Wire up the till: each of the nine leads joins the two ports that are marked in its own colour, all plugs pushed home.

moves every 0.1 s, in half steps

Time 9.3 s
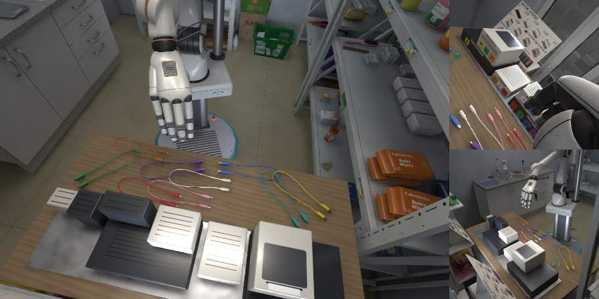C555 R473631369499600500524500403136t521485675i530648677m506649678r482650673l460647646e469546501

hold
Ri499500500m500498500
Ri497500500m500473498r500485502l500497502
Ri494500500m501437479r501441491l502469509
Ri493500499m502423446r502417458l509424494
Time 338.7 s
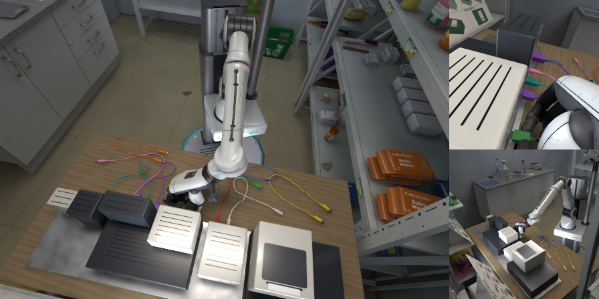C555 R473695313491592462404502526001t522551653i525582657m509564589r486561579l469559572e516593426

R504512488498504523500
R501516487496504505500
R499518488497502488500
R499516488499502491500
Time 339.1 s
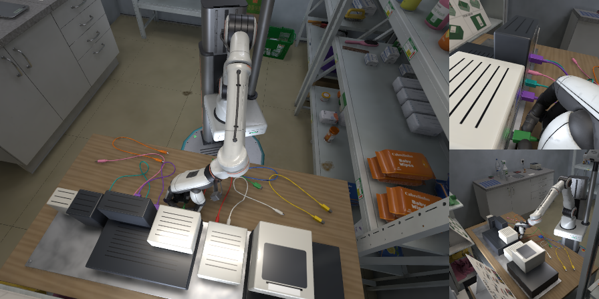C555 R473696313491591459404503527000t522552653i525583657m509564589r486561579l469559572e516593427

R499512488
R501510487502500503500
hold
hold
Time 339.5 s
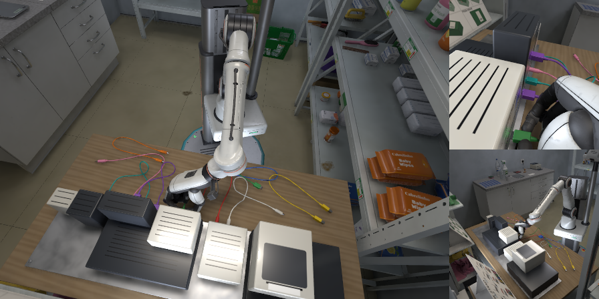C555 R473696313493591459404505527000t522552653i525583657m509564589r486561579l469559572e516593427

R502512489496504498500
R501512487489506491500
R501512487488506489500
R501510487491504489500
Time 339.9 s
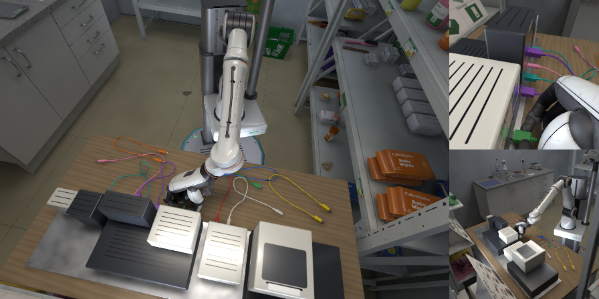C555 R473696313497588453405513530000t521551653i526583656m509564589r486561579l469559572e515592429

R502508489497502507500
R504506488503502522500
R504508488504500521500
R503510486
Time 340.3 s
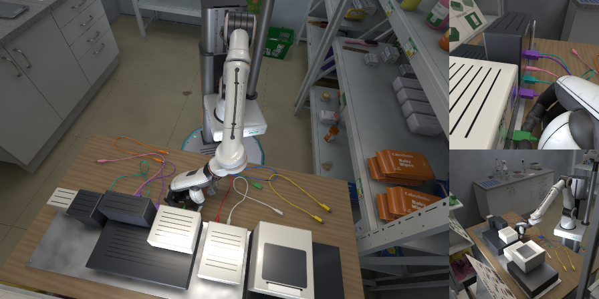C555 R473696313491587452405507530001t522551653i525583657m509564589r486561579l469559572e516592429

hold
R501512487502502506500
hold
hold
R501506494t504518491i504480488
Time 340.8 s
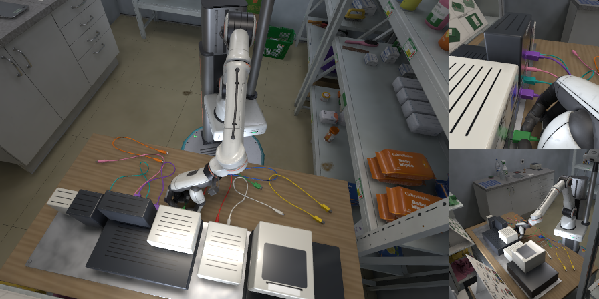C555 R473696313491587452405507530001t522551653i525583657m509564589r486561579l469559572e516592429

R500500500t501506498i501493497
Rt499500500i499500500
R501500497502500503500t499499500i498501500
R501504502511496498500t500498500i499501500
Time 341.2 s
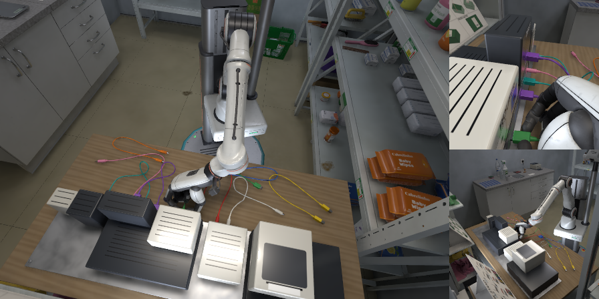C555 R473695313490587453405506530003t522550653i525585657m509564589r486561579l469559572e517592429

R501506502519494492500t500497499i499501499
R499506503521494491500t500495500i499505499m500499503r500499502l500499502
R501506504519494492500t501494501m500499508l501496504
Rt501493502m500497510r500497509l500499506
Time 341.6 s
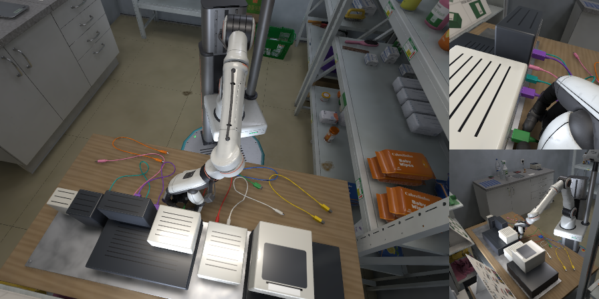C555 R473696314498593464404508527008t524547653i525589656m509563592r486560581l469558574e515593427

Rt501494502m499499510r500498506l502497506
R503504501500498500500t500494502i500499500m499500508l501499507
R503504501t500495502i500499500r500500503l501499506
R503504501501500502500t500495503m500501503
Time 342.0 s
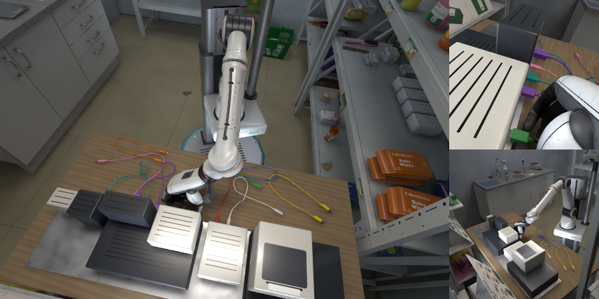C555 R473696314499594465404509526010t525544653i525590657m509561603r486558587l470555581e515593427

Rr500500503
Rt499496502r500500503l500500501
R503504501t499501501i500497500m500500501r500499504
R503502501t499505500i501495500
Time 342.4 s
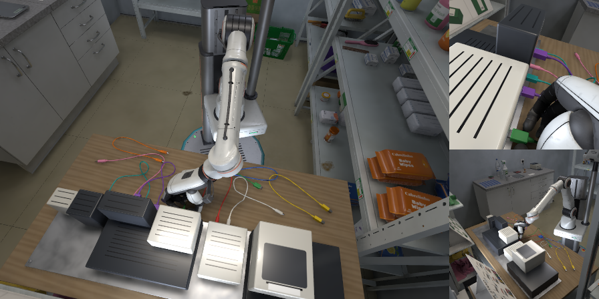C555 R473696314499594465404509526011t525543655i525589657m509562605r486558591l469555584e515593427

R501500502i501495500
Rt499504500i500495500
R500500500t499503500i500495500
Rt500503500i500499500
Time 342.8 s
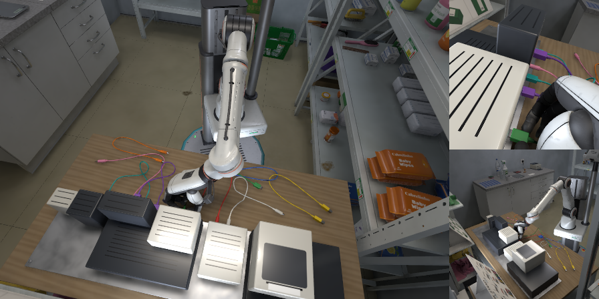C555 R474696314499594466404508526004t524548655i525584657m509562605r486557594l469555584e515593427

Rt500503498i501495497r500501499
Rt502513493i503485491m500500496r500501497l501501497
Rt503522487i505476485r500500496l501501496
Rt503524487i505476485m500500495r500500496
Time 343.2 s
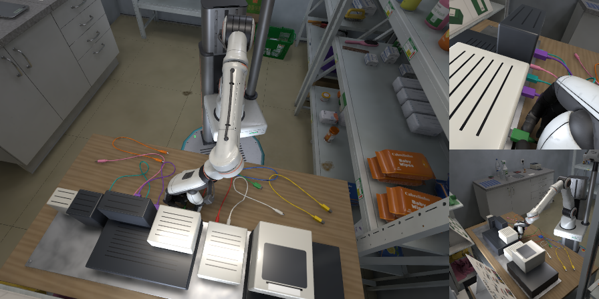C555 R474696314499594466404508526001t525550653i526582656m509562602r486557591l470556582e515593426

R499498503t503522489i505479488m500500495r500500496l501501496
Rt502517492i503482491r500500496
R500500500498500501500t502515493i503484492m500500496r500501496l501501497
R501500497498500504500t501511495i502488494m500500496r499501496l500501497
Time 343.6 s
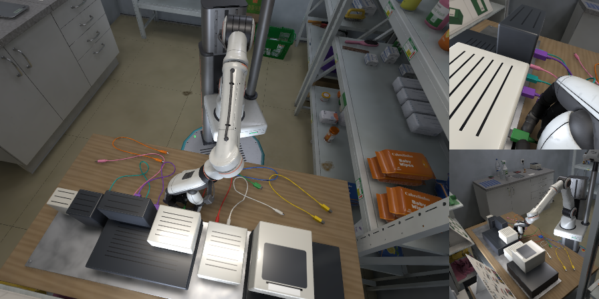C555 R474696314498594465404508526001t525550653i526581656m509562597r486557586l470557578e515593426

R501502494496502505500t501512495m500500496r499501496l500501497
R501504490494502506500t502515493i503485492m500500496r499501496l500501497
R501506490t503517492i504482490m500501496r500501497l500501497
R501506490498500504500t504520491i504479489r500502498
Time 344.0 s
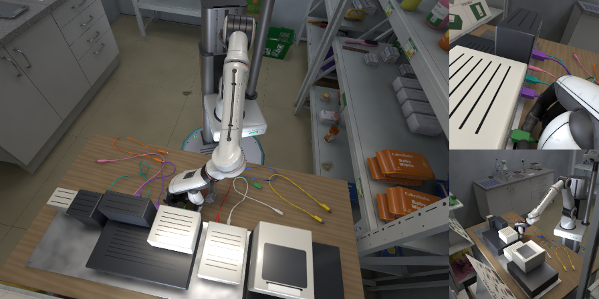C555 R473696313495593463404506527001t524550653i527582656m509562591r486559581l469559574e516593427

Rt504522489i503477486m500502498r500502498
Rt506524488i501475484l500500499
Rr499502499
R502508496500500507500
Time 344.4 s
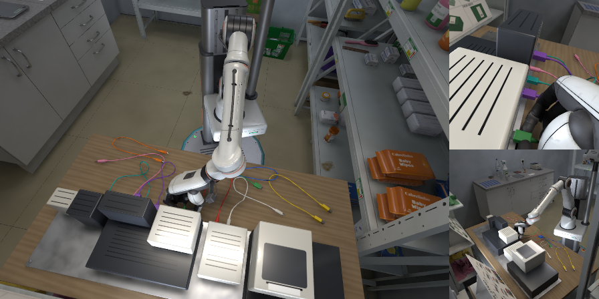C555 R473696313495592462404506527001t521551653i526582656m509564589r486561579l469559572e516593426

R501510494497500514500
R503510493496502519500
R503514491496502522500
R502516489496502512500
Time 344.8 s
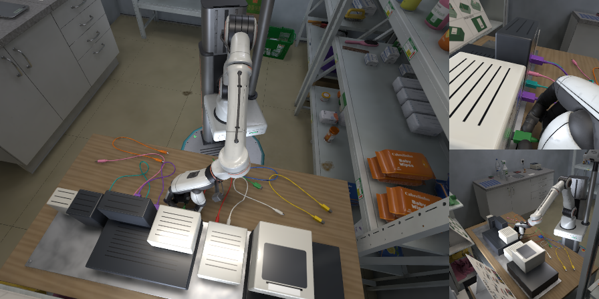C555 R473695312487590459404498527001t521551653i525583657m509564589r485561579l469559572e517593426

R499520491496502493500
R499518491497502485500
R499516491
hold
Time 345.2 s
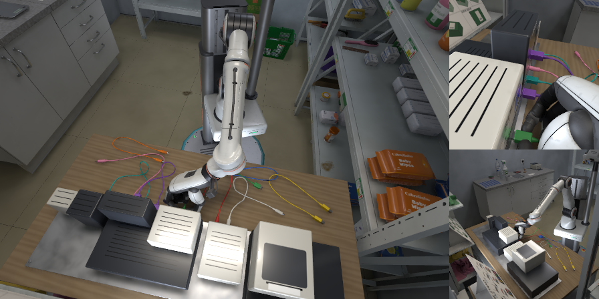C555 R473696312494589456404508528001t521551653i525582657m509564589r485561579l469559572e516592428

hold
R502508496t503512495i503486493
R502506499t500499500i500499500
R502506499i500501500
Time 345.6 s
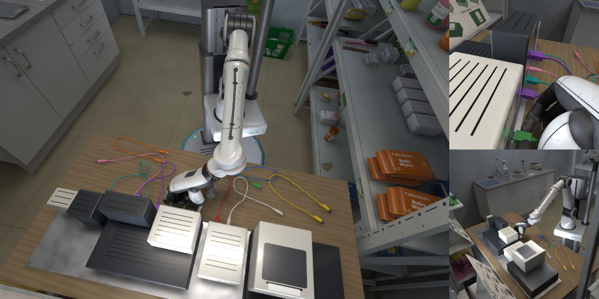C555 R473696313494590456404507528002t521550653i526583657m509564589r485561579l469559572e516592428

Rt500498500i499502500
Rt500498500i500502500
Rt500497500i500502500
Rt501493501i499505499m500499506r500497504l501498504
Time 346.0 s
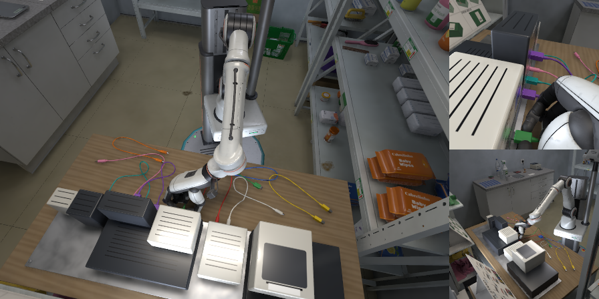C555 R473696312493590456404507528004t521550652i525586657m509564589r485561579l469559572e516592428

Rt503492502i499505499m500499508r500498504
Rt503491503i499503500m500500508r500497509l501497508
Rt503492503i500499500m500500508r500500506l500499505
R503506501t502493503i500499500m500499507r500499504l501499503
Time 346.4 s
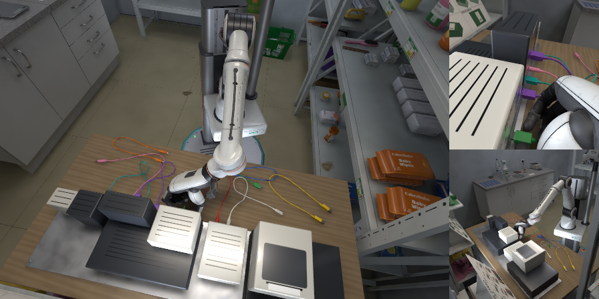C555 R473696312493590456404507528011t525544653i525590657m509563599r486558588l469556580e516592428

Rt501494503m500500503r500500503l501500502
Rm500500503r500500503l501500502
Rt498496503r500500503l501500502
Rr500500503l501500503
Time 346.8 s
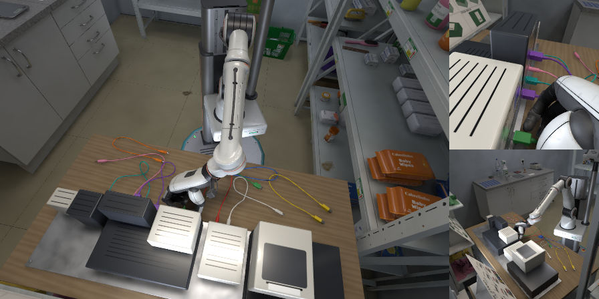C555 R473696313494590456404507528012t527542655i525590657m509562604r486558592l470556582e516592428

Rm499500501r500499502
Rt497496502r500499502
hold
Rt497497502m500500501
Rt497497502
Rt496497501
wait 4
Rt496497501
hold
hold
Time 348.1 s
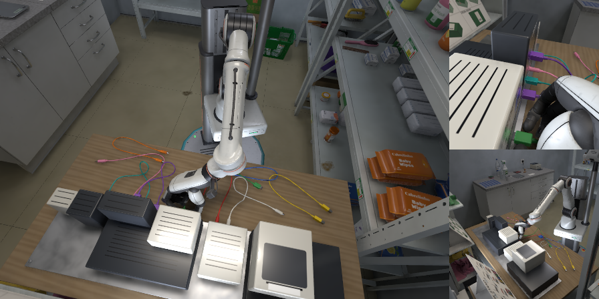C555 R473696312494590456404507528012t525543655i525590657m509562605r486557594l470556584e516592428

R505492511
R507474524t496497501
R508454533499500503500t498499500
R507440539t502503499
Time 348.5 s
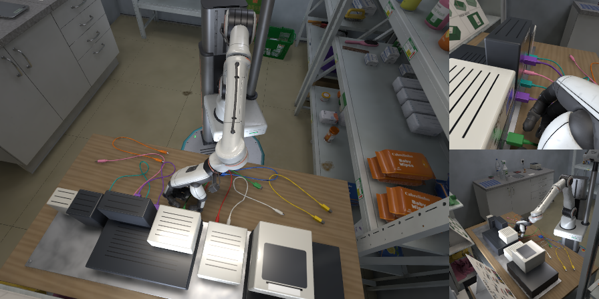C555 R474691316493590456404506528014t521540656i525590657m509562605r486557594l470556584e517590434

R507436543t503504499
R506438542
R505452533
R503466522
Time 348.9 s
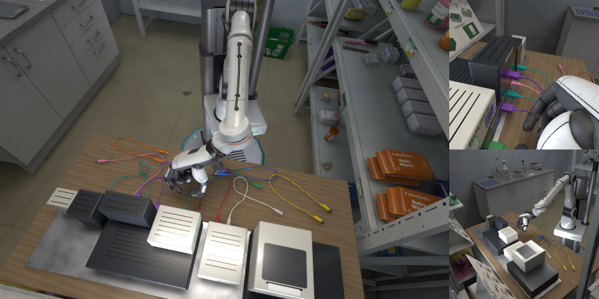C555 R476679324492589456404506528011t524544655i525590657m509562605r486557594l470556584e517587446

R501484512
hold
hold
hold
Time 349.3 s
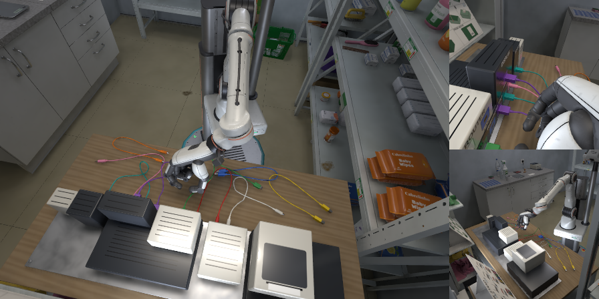C555 R476676326492590456404506528010t524544655i525590657m509562605r486557594l470556584e517587448

R500498500
Rt501496505i499506507
Rt500480517i496524519
Rt500458522i496545520
Rt500451514i498544511
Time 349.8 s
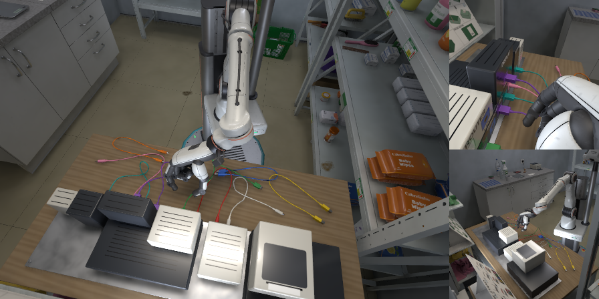C555 R476676326492590456404505528032t524531668i522607672m509562606r486557594l470556584e517587447

Rt498462503i501526501
Rt497481498i501513498
Ri501507498
hold
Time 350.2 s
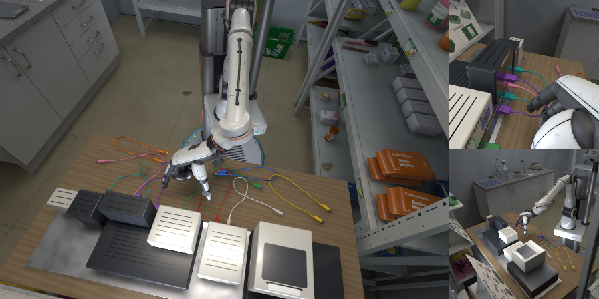C555 R476676326492590456404505528098t521485675i521647676m509562606r486557594l470556584e517587447

Rt500499500
hold
hold
R496524491496490505500t500504501i500490502
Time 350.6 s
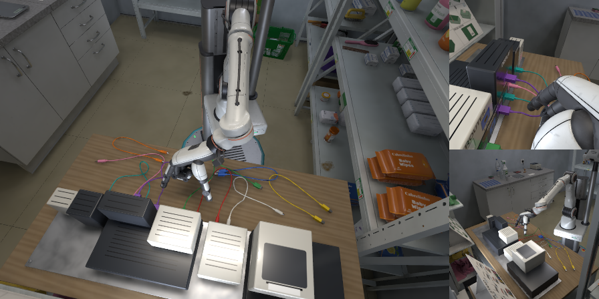C555 R476676326492590456404505528100t521484675i522649676m509562606r486557594l470556584e517587447

R494552480493482512500t500509502i500484502
R494572480494486509500t500514501i500484501
R496568483496492505500t500512501i500488500
R499546491t500508500i499488500
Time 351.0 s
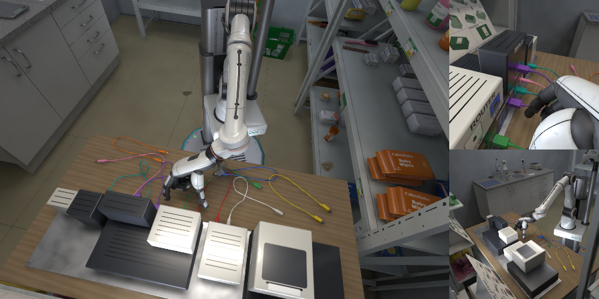C555 R475687322492588453402501519081t521494677i522631678m509562606r486557594l470556584e517588443

Ri499488500
Rt500502498i500488500
Rt500508499i500489500
R498500501t500511500i500488500
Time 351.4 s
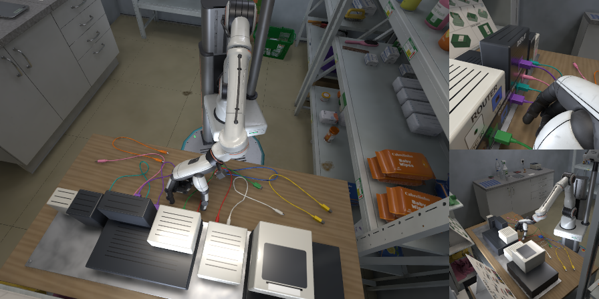C555 R475691321492587452402500518066t522502677i521616678m509562606r486557594l470556584e517588441

Rt500512500i500488500
Rt500512500i500488500
Rt500511500i500487500
Rt500511500i500487500
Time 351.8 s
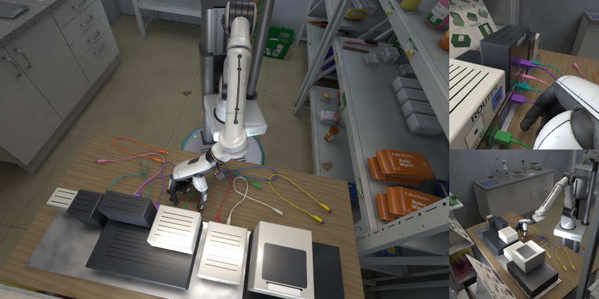C555 R475691321492587452402500518044t521515677i521599678m509562605r486557594l470556584e517588441

Rt499500500i501487500
Rt500510499i501493498m500500499r500500499l500500499
Rt500502500i500498500m500499500r500500499l500499500
Rt500509499i500493498m500500499
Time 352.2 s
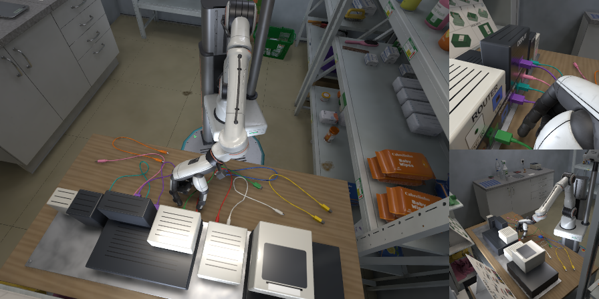C555 R475691321492587452402501518036t521517677i523587677m509562605r486557594l470556584e517588441

Rt501527497i503478493m500500497r500501497l501500498
Rt500504500i500499501m500500501r500500501l501500500
Rt501522498i501492498m500500499r500500499l500501499
Rt501526496i501491497m500500497r500501497l500501497
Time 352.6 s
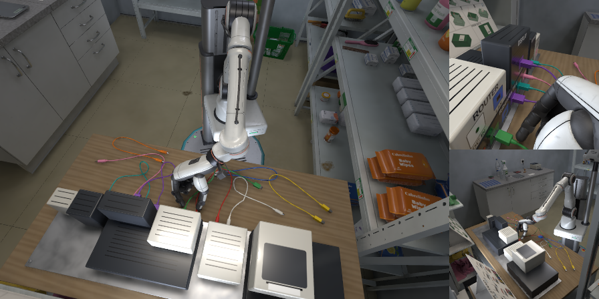C555 R475691321492587452402501518028t522521677i523578676m509562605r486557593l470555584e517588441

Rt501528495i502485494r500500496
Rt501528495i502489496m500500495r500500496l501501496
Rt501525495i501495499m500500496r500501496l501501497
Rt502523496i501496500m500500496
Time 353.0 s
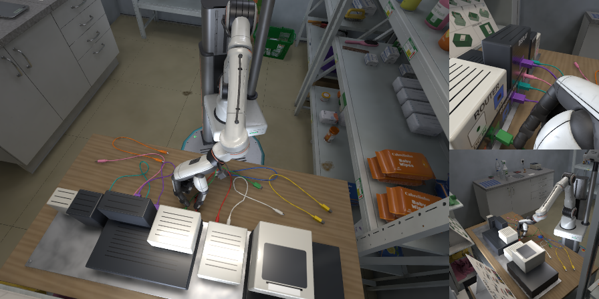C555 R476691320492587452402501517010t521530676i526562670m509562599r486557588l470557579e517588442

Rt502524495i500496499r500501498
Rt502524495i501494499m500500498l500500499
Rt500506500i497517507m500500509r500499508l500498507
Rt500513501i495528508m500500509r500499508
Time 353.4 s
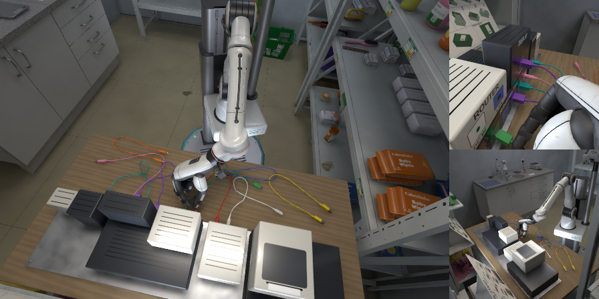C555 R476690321493587452401501517005t521535676i526561672m509562598r486558587l470557579e517588442

Rt500516500m500500508
Rt501520499
Rt501522497
Rt501523496
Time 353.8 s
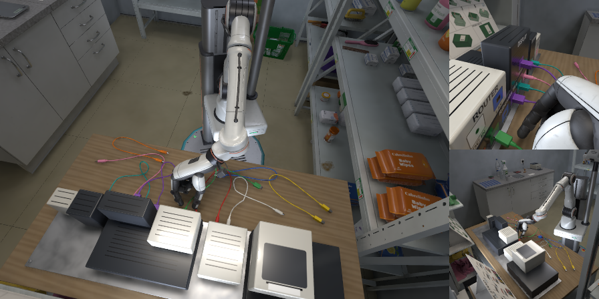C555 R476690321493587452401501517017t521535679i522585678m509562606r486557594l470555585e517588442

Rt502525494i500501500
Rt502526493
Rt502527492
Rt502527492
Rt502528491
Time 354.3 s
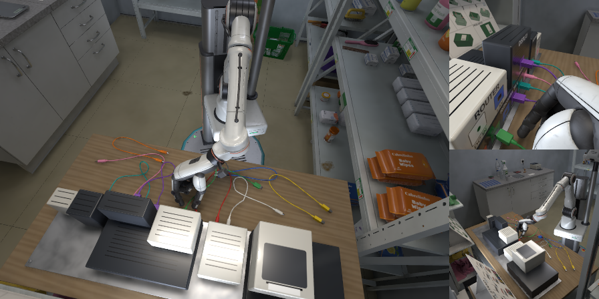C555 R476690321493587452401502517012t521540678i522585678m509562606r486557594l470555585e517588442

Rt503528491
Rt503529490
Rt503530490
Rt503531490
Rt502523493i500499500
R486510500501504504500t500510498i500496500
R483518497502506506500t500507498
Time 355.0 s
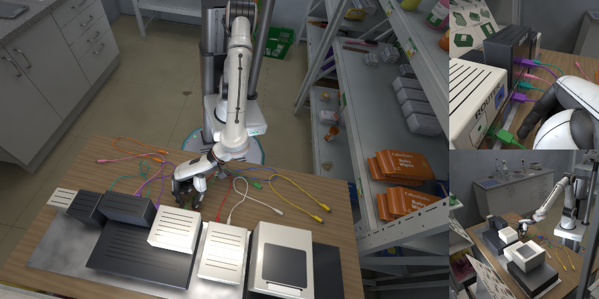C555 R476691320492587452401501517013t520538678i522583678m509562606r486557594l470555585e517588442

R485518496t501508499i500496500
Rt502510498i501496500
Rt502510498i500496500
Ri500495500
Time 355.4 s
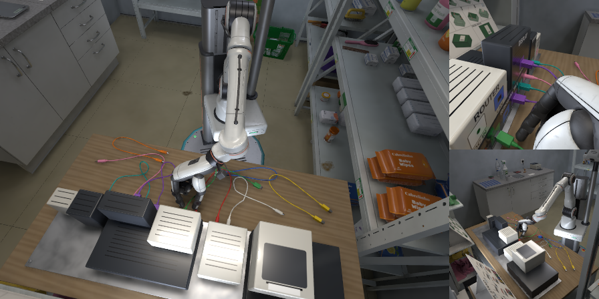C555 R475691320492587452402501518015t519534678i523578678m509562606r486557594l470555585e517588441

R492514496i500495500
R493514493t503510499i501495500
R492514491i501495499
R492514491i501495499
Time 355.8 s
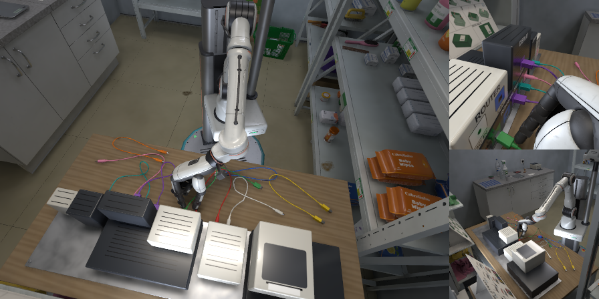C555 R475691320492587452402501518013t518533678i524574679m509562606r486557594l470555585e517589440

Rt504515498i501495499m500500499r500500499l500500499
R493516490t505521496i502491497m500500496r500500496l501501497
Rt505529494i502484494m500499495l501501496
Rt505530493i502486494m500500495r500500496l501501496
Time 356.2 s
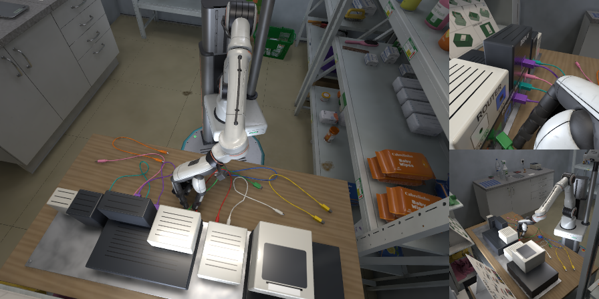C555 R476691319493587452402501517004t517537678i525563675m509561601r486557590l470556581e517589440

Rm500500495r500500496l501501496
Rt506527493m500500495r500500496
Rm500500496r500501496l500501497
Rm500500496r499501496l500501497
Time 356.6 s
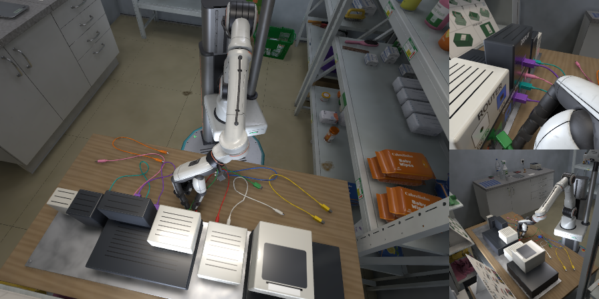C555 R476691319492587452402501518002t517538677i526562674m509562596r486558585l470557577e517589440

Rm500500496r499501496l500501497
Ri501493497m500500496r499501496l500501497
R486512493502498506500m500501497l500501497
R481512493502492506500m500501497r500502498l500501498
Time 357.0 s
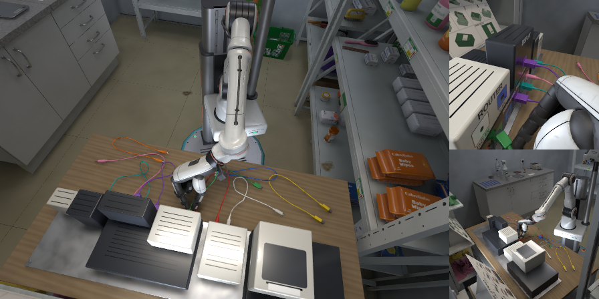C555 R476691319493587452401501515002t518538678i526561674m509562591r486559581l469559573e517589440

R478512493501490504500m500502498r500502498
R478510493501490504500
R481510493r500501499
Rt504529493
